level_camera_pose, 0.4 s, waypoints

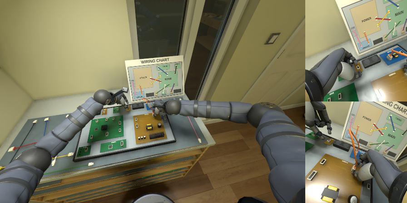R 8 564 448, -31 95 0, -13 -4 99, 3, tips 14 35 124, 16 60 125, 7 45 63, -10 43 56, -22 42 51. L -160 531 494, 36 93 7, 19 0 -98, 15, tips 15 -26 125, 15 -69 125, 6 -43 74, -10 -40 66, -22 -39 60. Base. Camera 625, 0 71 70, 100 0 0
R502641362469595500487496599003t500500500i500500500m500500500r500500500l500500500 L460633374536593507519500402015t500500500i500500500m500500500r500500500l500500500 B500500500

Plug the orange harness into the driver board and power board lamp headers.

R502641362470595500487496599008t500496500i500504500m500500501r499500500 L446632368526597504520499402018t500502500i500498500r500499499l500501499
